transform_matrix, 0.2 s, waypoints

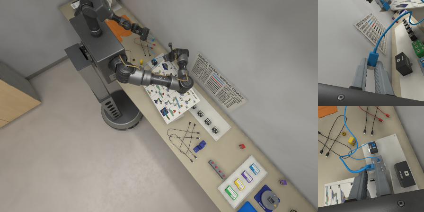R 495 -130 1095, 1 59 -81, 100 -2 0, 15. L 536 117 1039, 36 -93 0, -48 -19 -85, 15. Base. Camera -96 -761 2284, 23 23 -94, 82 -57 6
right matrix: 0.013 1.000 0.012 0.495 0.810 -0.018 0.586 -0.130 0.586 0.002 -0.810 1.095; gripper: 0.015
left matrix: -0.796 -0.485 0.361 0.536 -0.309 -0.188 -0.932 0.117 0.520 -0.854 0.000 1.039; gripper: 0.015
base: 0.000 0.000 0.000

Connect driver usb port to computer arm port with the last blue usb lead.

right matrix: 0.014 1.000 0.010 0.496 0.810 -0.017 0.586 -0.129 0.586 0.000 -0.811 1.094; gripper: 0.000
left matrix: -0.796 -0.486 0.362 0.537 -0.308 -0.189 -0.932 0.118 0.522 -0.853 0.000 1.038; gripper: 0.000
base: 0.005 0.000 0.053
